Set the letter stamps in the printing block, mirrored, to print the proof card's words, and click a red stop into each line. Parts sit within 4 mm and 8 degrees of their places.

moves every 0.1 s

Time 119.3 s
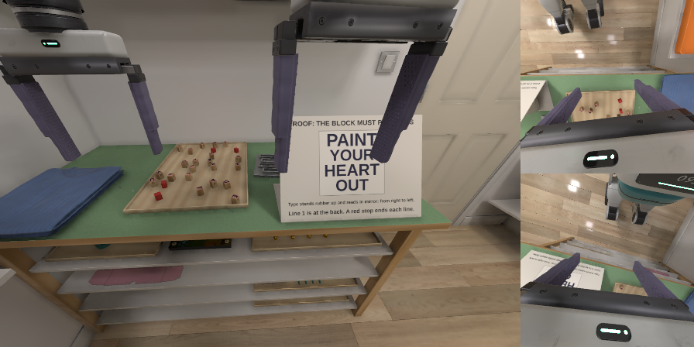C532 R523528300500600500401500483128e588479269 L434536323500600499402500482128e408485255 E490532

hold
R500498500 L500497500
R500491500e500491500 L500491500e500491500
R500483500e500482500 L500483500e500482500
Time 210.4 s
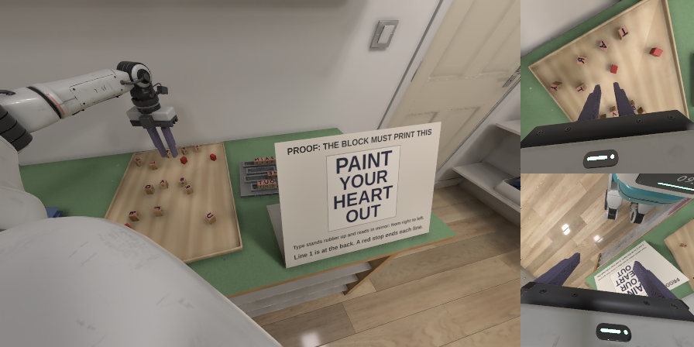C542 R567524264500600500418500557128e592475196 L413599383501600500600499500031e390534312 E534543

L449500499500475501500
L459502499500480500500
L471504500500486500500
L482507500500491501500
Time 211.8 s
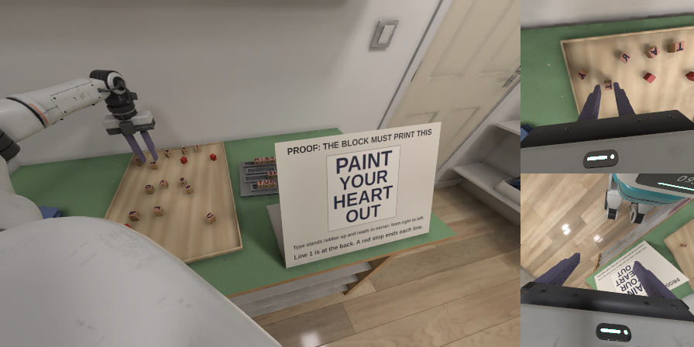C542 R567524264500600500418500557128e592475196 L396604383500600500596500529031e386536308 E534543

L502500502
hold
L500501500
L500501500
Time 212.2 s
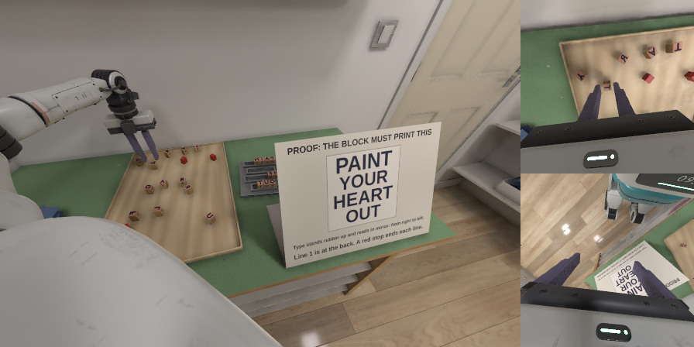C542 R567524264500600500418500557128e592475196 L397604383500600500596500528031e387536309 E534543

L500502500
hold
L500500500
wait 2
L500505500
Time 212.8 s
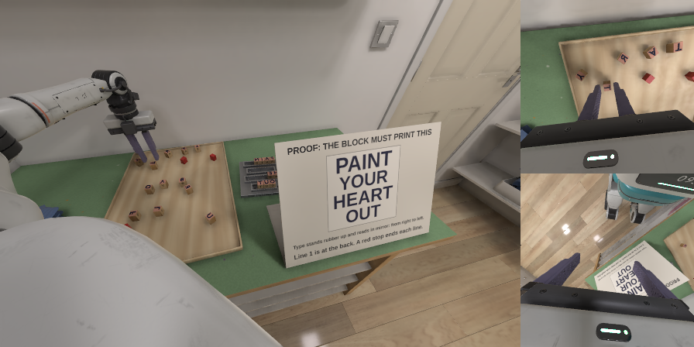C542 R567524264500600500418500557128e592475196 L397604383500600500596500528031e387536309 E534543

L500510500
L500513500
L500513500
L500510500
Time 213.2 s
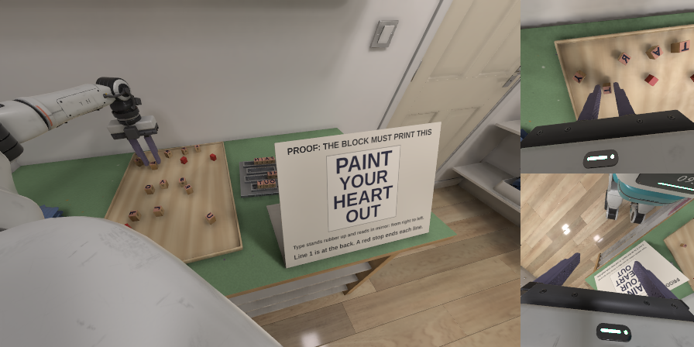C542 R567524264500600500418500557128e592475196 L397609383500600500596500528031e387536309 E534543

L500506500500500500469
L500503500
hold
hold
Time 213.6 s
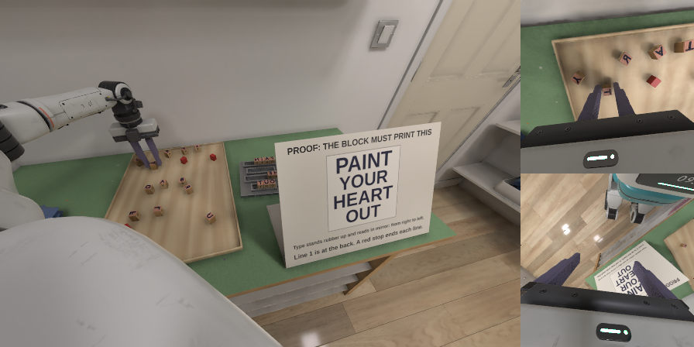C542 R567524264500600500418500557128e592475196 L397611383500600500596500528031e387537309 E534543

hold
hold
L500498500
L500491500
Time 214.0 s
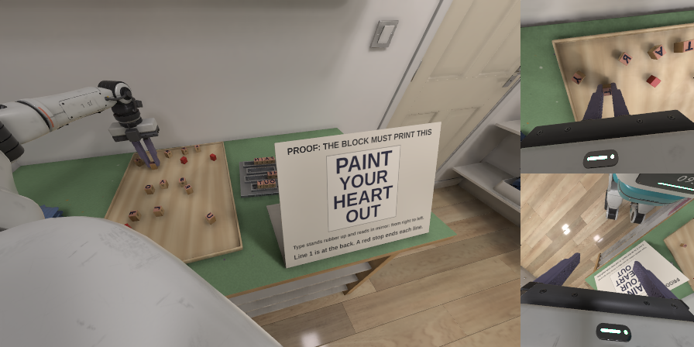C542 R567524264500600500418500557128e592475196 L397610383500600500596500528019e387537309 E534543

L500483500
L500477500
L502474500
L510478500500496500500
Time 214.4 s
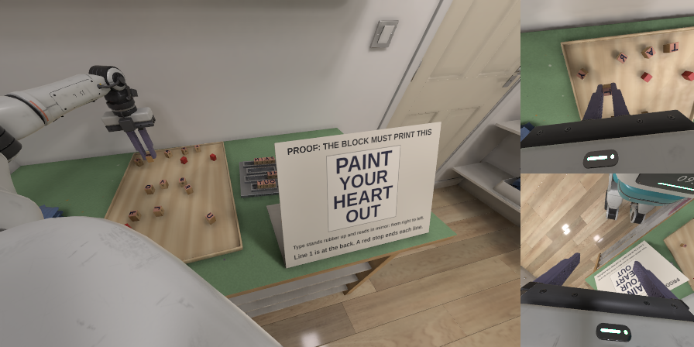C542 R567524264500600500418500557128e592475196 L397600383500600500596499529019e387536309 E534543

L522483501500491500500
L541489501500482500500
L558493501500475500500e513490513
L566497500499472500500e517487516
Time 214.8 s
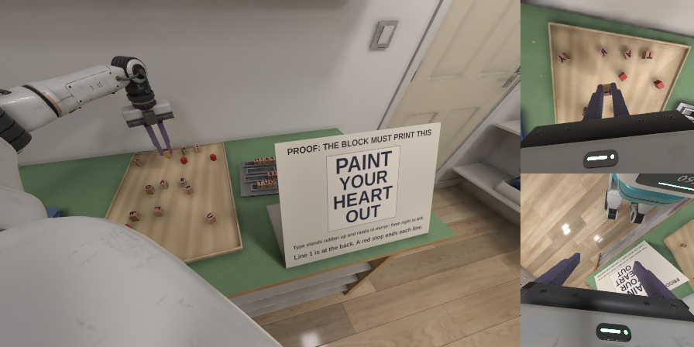C542 R567524264500600500417500556128e592476196 L417596384499600500583500556019e390534312 E534543

L567498501500471499500e521486519
L566500501500471499500
L566500500500471499500
L566500500500471499500
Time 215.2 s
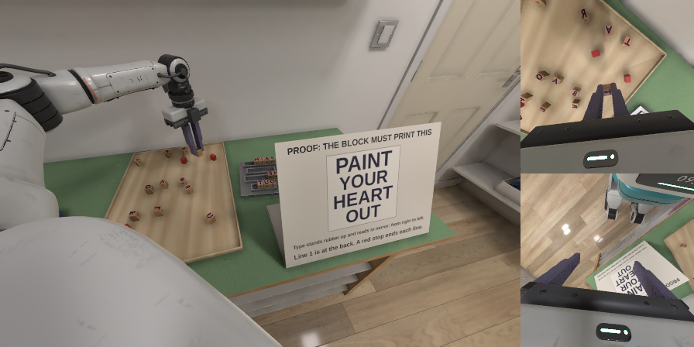C542 R567524264500600500418500557128e592475196 L446596384499600500552500586019e401528321 E534543

L566500501500471499500
L566500501500471499500
L564500501500472499500
L558500501500475499500
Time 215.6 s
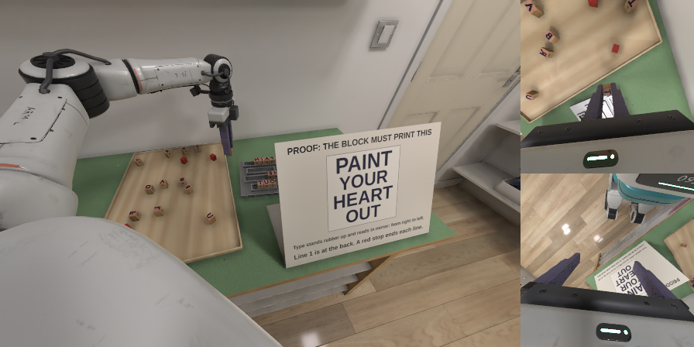C542 R567524264500600500418500557128e592475196 L474596384499600500512501599019e419524330 E534543

L549500501500478499500e537493510
L537502501500483499500
L526504501501489499500
L514508500501494499500
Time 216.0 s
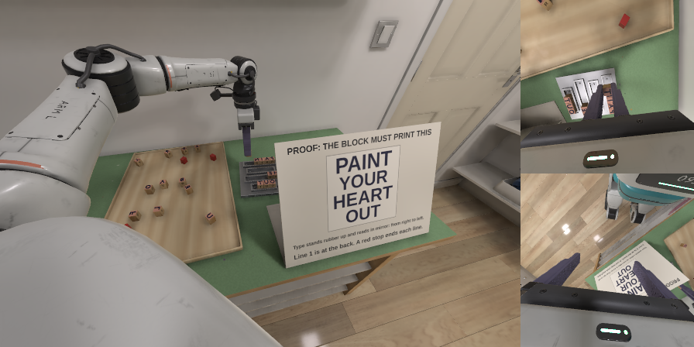C542 R567524264500600500418500557128e592475196 L489597384500600500489500599019e433523334 E534543

L506509500500497499500
L501508500
L500505500500500500500
L500502500
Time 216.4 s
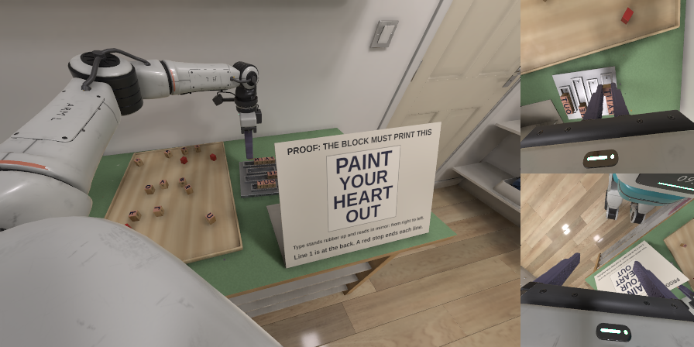C542 R567524264500600500418500557128e592475196 L490600384500600500488500599019e434524334 E534543

L500501500
hold
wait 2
L500503500
L500507500
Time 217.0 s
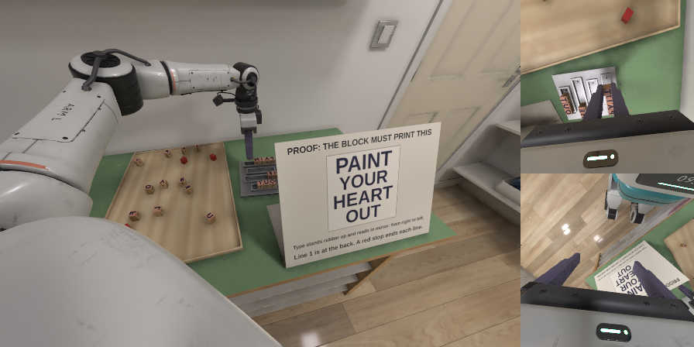C542 R567524264500600500418500557128e592475196 L490601384500600500488500599019e434524334 E534543

L499511500
L500513500
L500512500
L501510501
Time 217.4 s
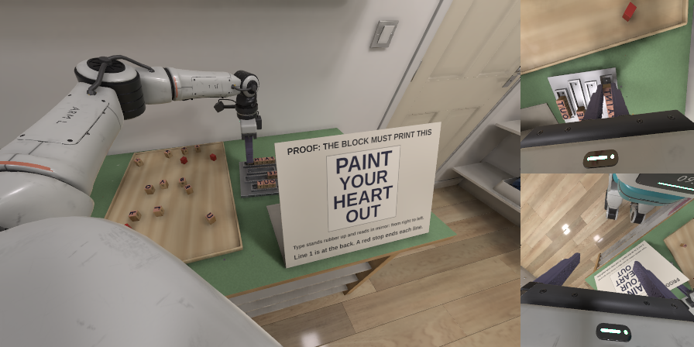C542 R567524264500600500418500557128e592475196 L490605384500600500488500599019e434526335 E534543

L502508500
L502506500
L502504500
L501503500
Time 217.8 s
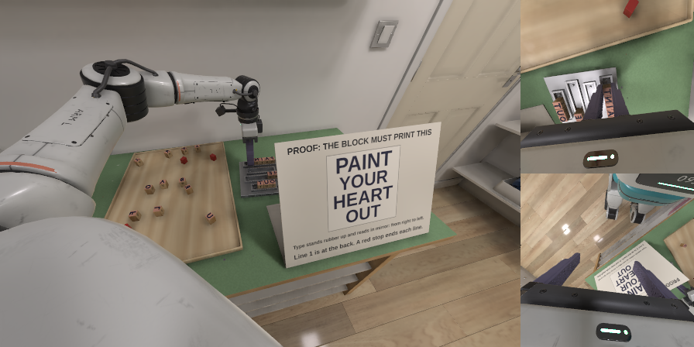C542 R567524264500600500418500557128e592475196 L490609384500600500488500599019e435527335 E534543

L501502500
hold
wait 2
L500500500500500500512
hold
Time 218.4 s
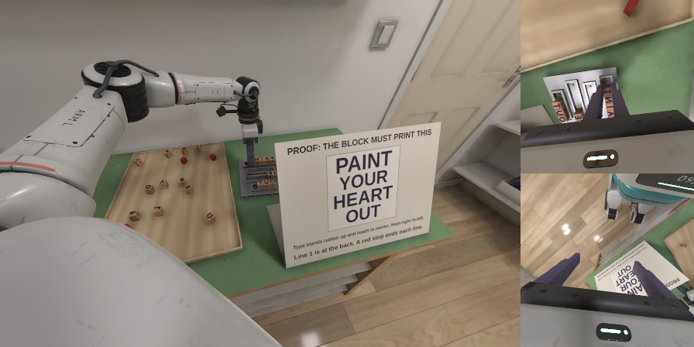C542 R567524264500600500418500557128e592475196 L491609384500600500488500599019e435528335 E534543

hold
hold
hold
L500495500
L500489500
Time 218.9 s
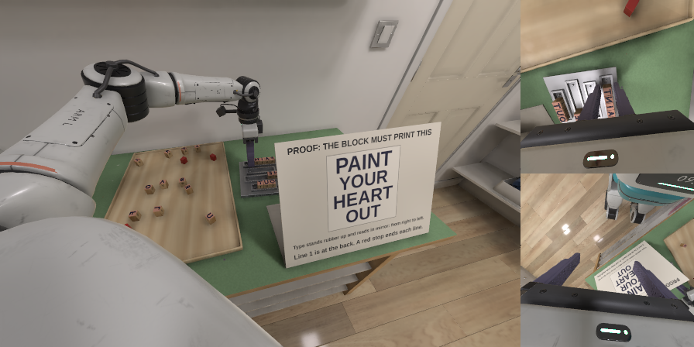C542 R567524264500600500418500557128e592475196 L491608384500600500488500599031e435527335 E534543

L500485500
L498484500
L491486500500498500500
L480488501500495500500
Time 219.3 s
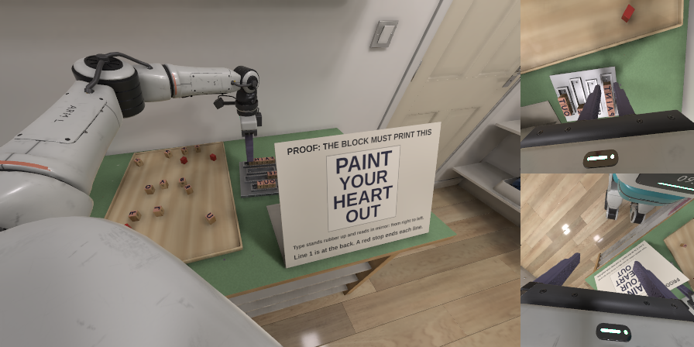C542 R567524264500600500418500557128e592475196 L490603384500600500488500599031e433525334 E534543

L462491501500490500500
L447494501500487500500
L440498501500486500500
L439500502499485500500
